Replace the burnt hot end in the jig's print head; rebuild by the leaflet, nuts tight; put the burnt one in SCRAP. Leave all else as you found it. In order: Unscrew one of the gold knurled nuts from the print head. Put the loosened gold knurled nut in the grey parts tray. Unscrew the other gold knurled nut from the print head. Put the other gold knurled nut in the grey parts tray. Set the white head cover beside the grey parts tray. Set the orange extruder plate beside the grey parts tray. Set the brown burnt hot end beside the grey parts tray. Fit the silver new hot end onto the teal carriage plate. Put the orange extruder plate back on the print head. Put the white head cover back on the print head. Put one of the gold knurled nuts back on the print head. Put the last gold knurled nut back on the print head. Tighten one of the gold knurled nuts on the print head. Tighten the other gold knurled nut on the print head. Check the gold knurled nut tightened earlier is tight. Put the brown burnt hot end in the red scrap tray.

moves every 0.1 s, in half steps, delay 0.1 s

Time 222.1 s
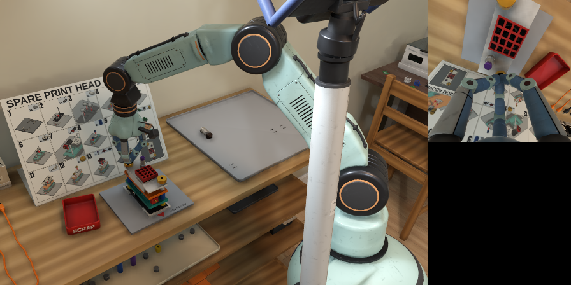C535 R449674478500600500408500460000t500493644i506503645m495503645e527578455

R499510499500612500500
R499510499500612500500
R499510499500610500500t500508496m511493493
R499510501500612500500t500507496i489494493m510494493
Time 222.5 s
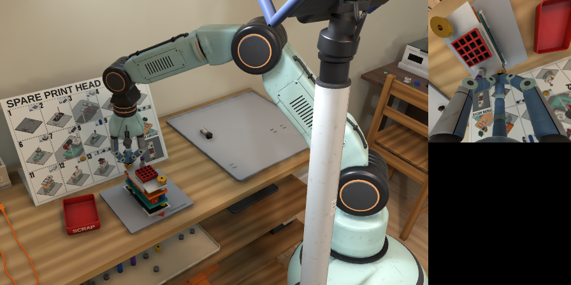C535 R449674477500600500409500541000t500493645i506503645m494503645e526578455

R499510501500612500500t500506497i490495494m509494494
R499510501500614500500m509495495
R497510500501612501500t500507497m510494494
R499508501501604501500t500508496i489494493
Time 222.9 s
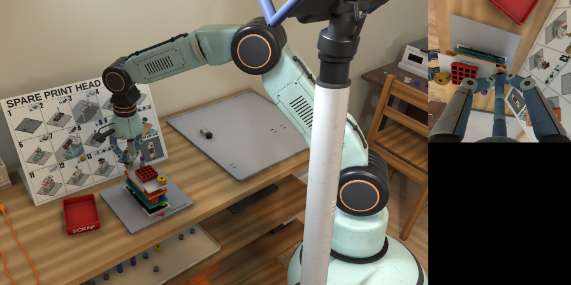C535 R449674477500600500469500595000t500493645i506503645m494503645e526578455

R497500503500568500500
R497492503500518500500
R499492501500460500500t500497502i503502502m497502502
R501494499500414500500
